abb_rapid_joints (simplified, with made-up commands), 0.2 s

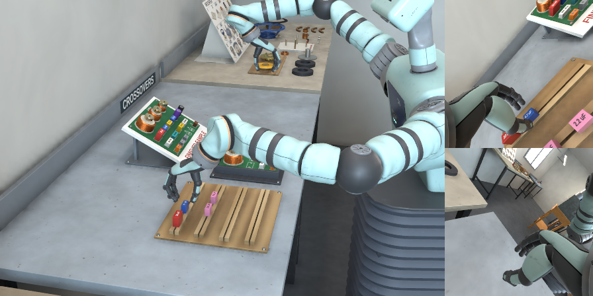R joints 132 76 -135 68 -115 152 -63, 471 -469 994, 0 0 -100, -100 0 0, 39, tips 12 13 105, 18 65 105, 3 65 105. L joints 81 68 -58 83 92 -69 45, 674 290 903, 1 0 -100, -98 18 -1, 28, tips 12 -19 105, 20 -59 106, 6 -59 105. Torso joints 157. Base. Camera 540 1414 1538, 4 -91 -41, -100 -5 1
T_ROB_R: MoveAbsJ [132.3,76.4,-135.1,67.7,-114.6,152.0,-62.6], v10, fine, tool0;
T_ROB_R: g_MoveTo 39.4;
T_ROB_R: Set_thumb [12.2,13.0,104.6];
T_ROB_R: Set_index [17.7,65.0,105.1];
T_ROB_R: Set_middle [3.5,65.0,105.1];
T_ROB_L: MoveAbsJ [80.8,68.0,-58.0,83.0,91.6,-68.8,45.0], v10, fine, tool0;
T_ROB_L: g_MoveTo 27.6;
T_ROB_L: Set_thumb [12.3,-19.1,104.9];
T_ROB_L: Set_index [20.5,-59.4,105.6];
T_ROB_L: Set_middle [5.6,-59.1,105.4];
Set_torso [156.5];
Set_base [0.0,0.0,0.0];

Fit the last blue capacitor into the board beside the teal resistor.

T_ROB_R: Set_thumb [12.4,13.1,104.6];
T_ROB_R: Set_index [17.7,65.0,105.0];
T_ROB_R: Set_middle [3.0,65.5,105.1];
T_ROB_L: MoveAbsJ [80.9,67.9,-58.1,83.1,91.5,-69.0,45.3], v10, fine, tool0;
T_ROB_L: g_MoveTo 27.7;
T_ROB_L: Set_thumb [12.2,-19.2,104.9];
T_ROB_L: Set_index [20.4,-59.5,105.6];
T_ROB_L: Set_middle [5.5,-59.1,105.3];
Set_base [0.0,-0.1,0.0];
